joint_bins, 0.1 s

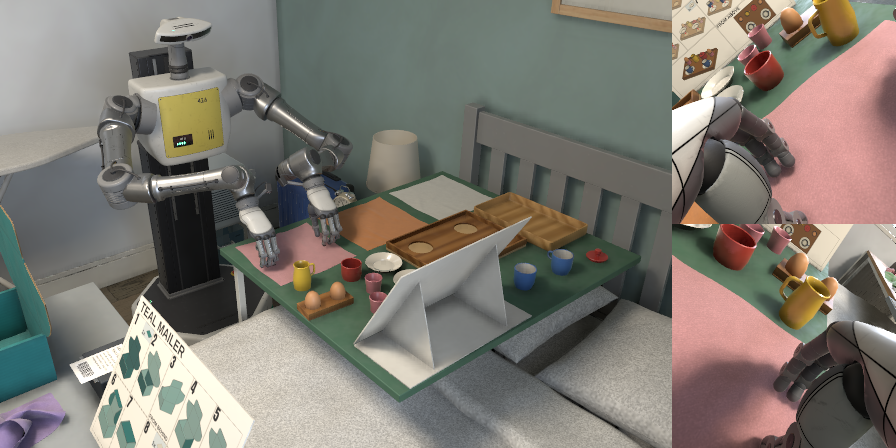R joints 69 34 -55 82 -138 78 -121, 731 -56 19, 2 0 -100, 100 -4 2, 42, tips 14 22 134, 24 80 135, 6 80 135, -11 80 131. L joints 52 38 -49 103 32 -83 60, 720 139 19, 2 0 -100, -100 3 -2, 42, tips 14 -22 134, 25 -80 135, 6 -80 135, -11 -80 131. Torso joints 603. Base. Camera 2192 -778 978, -74 49 -47, 55 83 -1

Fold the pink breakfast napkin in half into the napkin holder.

128 128 128 128 128 128 128 103 128 128 128 128 128 128 128 128 128 128 128 128 128 128 128 128 128 128 128 102 128 128 128 128 128 128 128 128 128 128 128 128 128 128 128 128
